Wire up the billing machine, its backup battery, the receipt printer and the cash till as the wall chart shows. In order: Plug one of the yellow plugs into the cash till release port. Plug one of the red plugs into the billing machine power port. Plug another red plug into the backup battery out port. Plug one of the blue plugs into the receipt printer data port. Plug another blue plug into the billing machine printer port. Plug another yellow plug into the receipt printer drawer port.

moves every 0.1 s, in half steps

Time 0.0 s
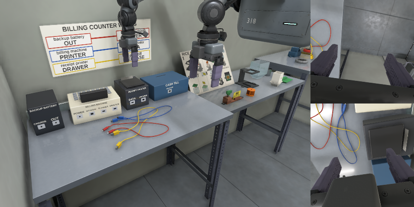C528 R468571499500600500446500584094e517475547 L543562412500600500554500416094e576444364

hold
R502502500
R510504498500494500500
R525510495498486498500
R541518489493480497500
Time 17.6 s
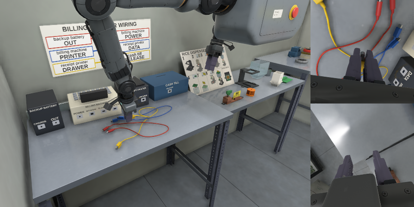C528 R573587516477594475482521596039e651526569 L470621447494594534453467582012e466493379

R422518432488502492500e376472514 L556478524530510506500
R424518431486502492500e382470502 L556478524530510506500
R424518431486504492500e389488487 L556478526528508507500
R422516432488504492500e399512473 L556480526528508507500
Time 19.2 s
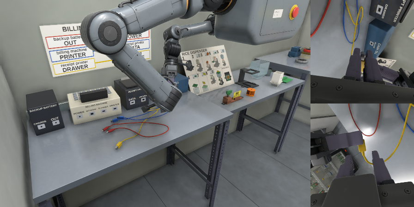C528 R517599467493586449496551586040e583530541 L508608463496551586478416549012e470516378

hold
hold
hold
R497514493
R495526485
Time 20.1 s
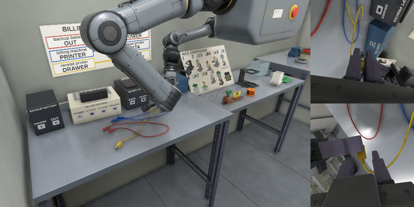C528 R516607463493586449496551586040e582533536 L508608463496551586478416549012e470516379

hold
R502502498
R500500500500500500460
hold
hold
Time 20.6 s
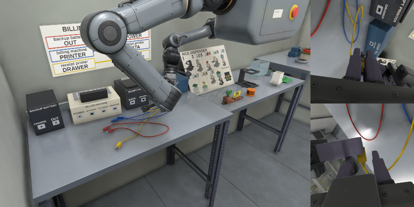C528 R516608462493586449496551586040e582534535 L508608463496551586478416549012e470516379

hold
hold
hold
hold
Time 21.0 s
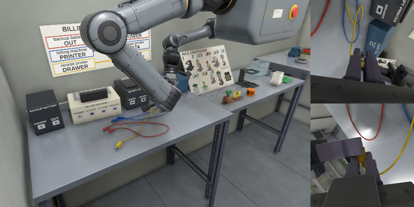C528 R516608462493586449496551586016e582534535 L508608463496551586478416549012e470516378

hold
hold
hold
L500500500500500500528
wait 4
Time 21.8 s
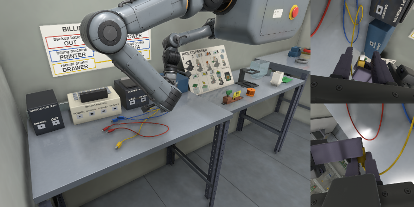C528 R516608462493586449496551586016e582534535 L508608463496551586478416549040e470516378

hold
L500494492
L501486475
L492480457
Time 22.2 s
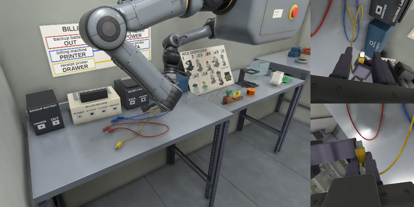C528 R516608462493586449496551586016e582534535 L508606459496551586478416549040e469514378

L474476440
R499500504500504500500e501496506 L452478430
R498504513504508499500 L435484427
R499506525508514498500 L430490432
